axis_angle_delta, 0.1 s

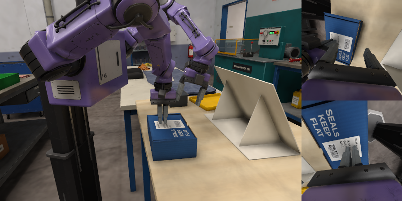R 326 12 99, -3 -1 -100, -94 -35 3, 9. L 419 79 165, -29 -11 -95, 89 34 -31, 79. Base. Camera 478 -678 413, -26 91 -31, 96 26 -4

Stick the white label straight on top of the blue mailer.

right position: 2.6 1.1 -1.1; gripper: 0.9
left position: -1.0 6.7 2.3; rotation: 0.10 0.90 -0.43 0.3; gripper: 8.6
base: 0.0 0.0 0.0
